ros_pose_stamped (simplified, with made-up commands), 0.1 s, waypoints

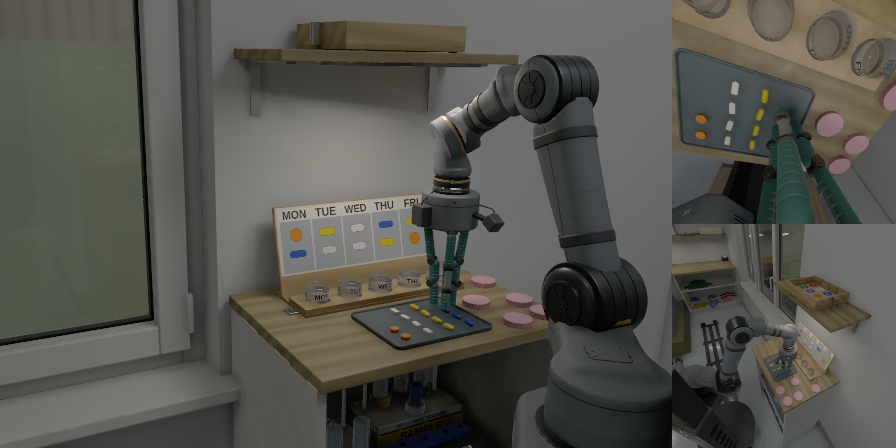R 289 -396 829, 0 0 -100, 25 -97 0, 21. Base. Camera 183 742 1253, 26 -93 -25, -96 -27 2
pose: {position: {x: 0.2894, y: -0.3958, z: 0.8294}, orientation: {x: 0.992, y: 0.128, z: 0.001, w: 0.001}}
gripper: {position: 0.0215}
base: {forward: 0.0000, left: 0.0000, turn_left: 0.000}

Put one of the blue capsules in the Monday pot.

pose: {position: {x: 0.2869, y: -0.3944, z: 0.8174}, orientation: {x: 0.992, y: 0.128, z: 0.000, w: 0.001}}
base: {forward: -0.0003, left: -0.0003, turn_left: 0.001}
